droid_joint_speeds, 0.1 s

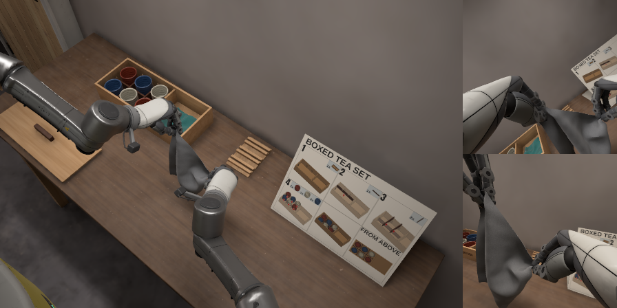R joints 88 68 -100 125 21 -37 125, 646 -83 245, 15 52 -84, 98 4 19, 0, tips 18 47 134, 26 58 136, 6 56 134, -11 52 131. L joints 122 57 -110 126 49 -58 109, 646 44 374, 30 -8 -95, -95 10 -31, 0, tips 18 -45 135, 27 -57 136, 6 -54 135, -11 -52 131. Torso joints 698. Base. Camera 224 -554 1300, 41 38 -83, 66 -75 -2

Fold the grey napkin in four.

[-0.38, -0.16, 0.28, -0.16, -0.21, 0.14, 0.25, 0.99, 0.000, 0.000, 0.000, 0.000, 0.000, 0.000, 0.000, 0.000, 0.000, 0.000, -0.010, 0.000, 0.02, 0.00, 0.00, -0.01, 0.03, 0.00, -0.02, 1.00, 0.000, 0.000, 0.000, 0.000, 0.000, 0.000, 0.000, 0.000, 0.000, 0.000, 0.000, 0.000, -0.009, 0.000, 0.000, 0.00]
